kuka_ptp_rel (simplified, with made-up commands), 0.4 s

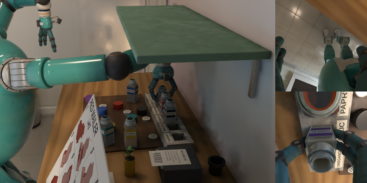R joints 102 73 -73 72 -82 92 52, 585 -371 71, -1 0 -100, -88 48 1, 39, tips 0 -28 145, 12 28 147, -12 28 147. L joints 132 85 -72 130 -53 97 -13, 321 196 219, 0 0 -100, 0 -100 0, 126, tips 0 75 145, 12 -74 147, -12 -74 147. Torso joints 425. Base. Camera -227 -1267 617, 55 73 -40, 80 -60 0

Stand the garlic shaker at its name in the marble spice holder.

R: PTP_REL {A1 2.20, A2 0.26, A3 -0.47, A4 -0.28, A5 0.76, A6 1.67, A7 0.05}
R: GRIP(56.8)
R: SET_thumb({thumb_x 0.0, thumb_y -9.3, thumb_z 0.3})
R: SET_index({index_x 0.0, index_y 8.7, index_z 0.2})
R: SET_middle({middle_x 0.0, middle_y 8.8, middle_z 0.2})
L: PTP_REL {A1 -0.01, A2 0.12, A3 0.02, A4 0.08, A5 0.02, A6 -0.01, A7 -0.04}
